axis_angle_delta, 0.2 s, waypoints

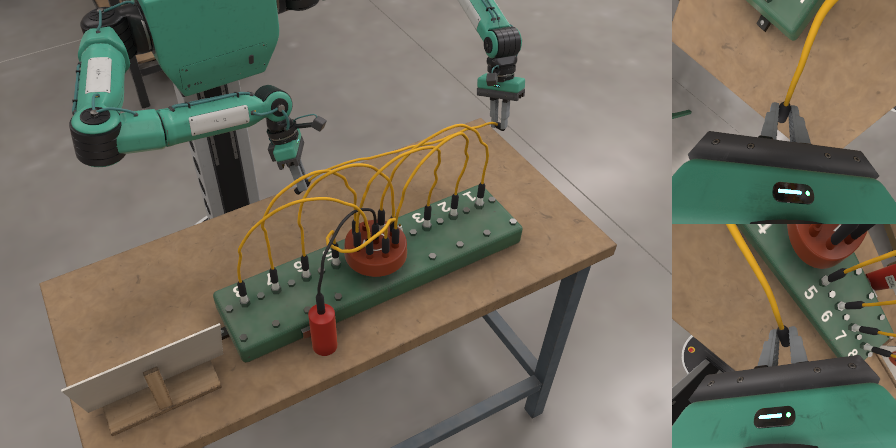R 535 34 194, 32 12 -94, 84 -49 22, 16. L 539 591 153, 29 -12 -95, -85 -49 -20, 16. Base. Camera 1676 -382 1320, -63 27 -72, 44 89 -5

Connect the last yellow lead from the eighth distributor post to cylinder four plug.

right position: 3.1 0.3 1.9; rotation: 0.78 -0.45 -0.44 13.6; gripper: 0.0
left position: 3.1 -1.1 1.4; rotation: -0.78 -0.44 0.45 13.5; gripper: 0.0
base: 0.0 0.0 0.0
